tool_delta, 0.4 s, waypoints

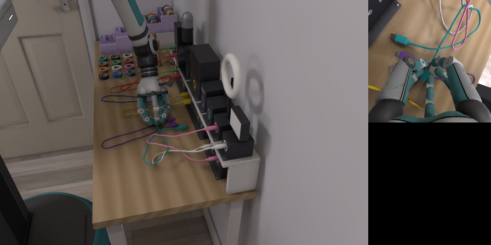R -111 645 877, 12 84 -53, -99 17 4, 24, tips 0 -19 147, 18 -6 147, 11 16 146, -11 18 147, -20 -8 147. Base. Camera 682, -1 60 80, 100 2 0

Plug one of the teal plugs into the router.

R500500500500500501486t500507497i492503496m495493496r504492496l509505495 B500499500
